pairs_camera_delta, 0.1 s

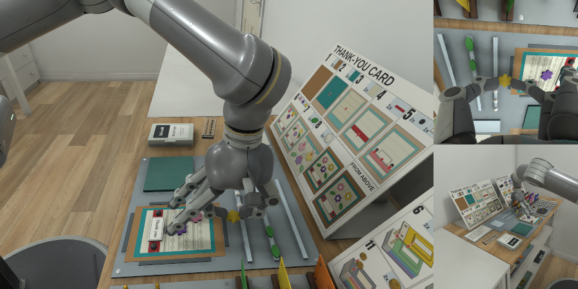R 30 136 508, -5 82 57, -100 0 -9, 20, tips 0 -24 158, 30 113 166, 0 19 160, -30 113 166. Base. Camera 436, 2 -82 -57

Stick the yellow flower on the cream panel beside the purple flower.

position x=-50 y=+12 z=-15 rotation rx=-0.1 ry=-0.3 rz=+0.4 grip=-15 thumb thumb_x=+0 thumb_y=+2 thumb_z=-1 index index_x=+0 index_y=-3 index_z=+2 middle middle_x=+0 middle_y=-3 middle_z=-2 ring ring_x=+0 ring_y=-5 ring_z=+3 | base forward=+0 left=+0 turn_left=+0.0
